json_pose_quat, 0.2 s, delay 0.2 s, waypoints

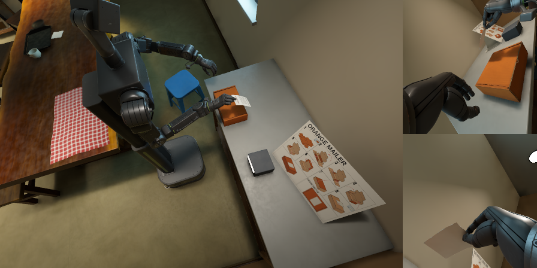R 521 -99 225, 91 -20 -37, 38 -2 93, 0, tips 13 35 104, 14 44 106, 5 37 57, -8 35 51, -18 34 46. L 476 194 152, 22 -17 -96, -76 59 -28, 20, tips 12 -23 104, 17 -56 105, 3 -56 105, -11 -56 102, -24 -58 92. Base. Camera 284 -682 1119, 0 45 -89, 95 -28 -14
{"right": {"position": [0.521, -0.099, 0.225], "rotation": [0.449, 0.629, 0.538, 0.336], "gripper": 0.000, "thumb": [0.013, 0.035, 0.104], "index": [0.014, 0.044, 0.106], "middle": [0.005, 0.037, 0.057], "ring": [-0.008, 0.035, 0.051], "little": [-0.018, 0.034, 0.046]}, "left": {"position": [0.476, 0.194, 0.152], "rotation": [0.062, -0.434, 0.890, -0.126], "gripper": 0.020, "thumb": [0.012, -0.023, 0.104], "index": [0.017, -0.056, 0.105], "middle": [0.003, -0.056, 0.105], "ring": [-0.011, -0.056, 0.102], "little": [-0.024, -0.058, 0.092]}, "base": [0.000, 0.000, 0.000]}

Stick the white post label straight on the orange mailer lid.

{"right": {"position": [0.498, -0.036, 0.193], "rotation": [0.449, 0.632, 0.538, 0.329], "thumb": [0.014, 0.040, 0.103], "index": [0.015, 0.039, 0.104], "little": [-0.017, 0.034, 0.046]}, "left": {"rotation": [0.061, -0.434, 0.890, -0.124], "gripper": 0.021, "middle": [0.003, -0.055, 0.105]}}
